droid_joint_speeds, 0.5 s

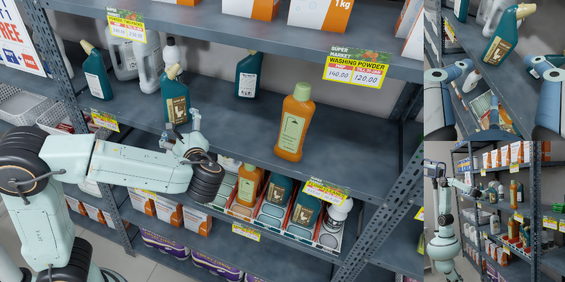R joints 58 -2 113 -104 -93 155, 387 -152 488, 74 62 -26, 64 -77 0, 103, tips 0 -50 146, 56 32 147, -56 32 146. Torso joints 313. Base. Camera -174 -494 1071, 66 30 -69, 41 -91 0

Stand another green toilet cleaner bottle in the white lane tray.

[-0.33, 0.18, -0.23, 0.10, 0.24, 0.10, 0.27, 0.000, 0.000, 0.000, 0.000, 0.000, 0.000, 0.000, 0.000, 0.000, 0.000, 0.000, 0.001, 0.000]
